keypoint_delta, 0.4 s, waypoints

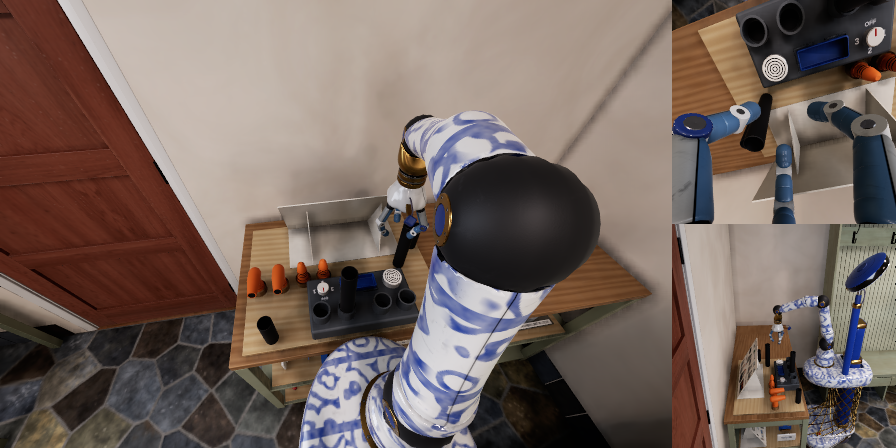R 161 475 435, 0 100 0, -79 0 61, 53, tips 0 -34 146, 29 17 147, -30 17 147. Base. Camera 779, 0 73 69, 100 0 0

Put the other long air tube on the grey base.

R547536564480500476525501525t500500500i500500500m500500500
